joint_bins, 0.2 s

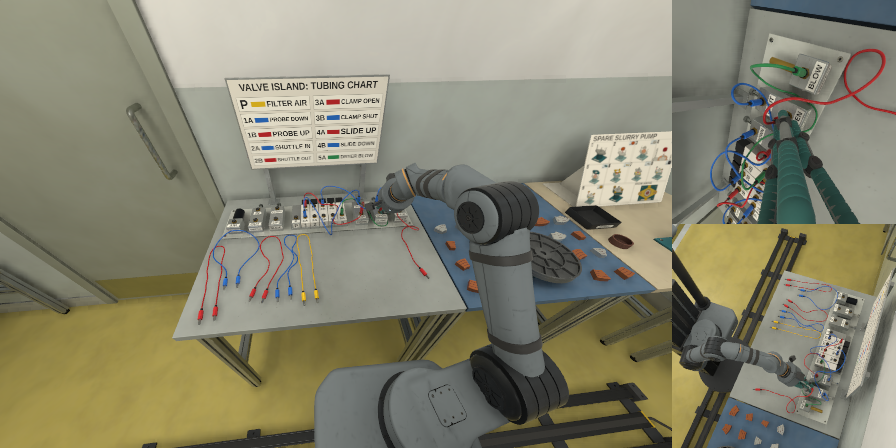R joints 79 -90 33 85 -24 30 45, 668 -74 80, 60 -1 -80, -38 -88 -28, 14. Torso joints 597. Base. Head -5 44. Camera 20 162 635, 72 -6 -69, -9 -100 0

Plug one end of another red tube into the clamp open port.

130 126 130 129 127 124 132 0 128 128 128 128 128 128
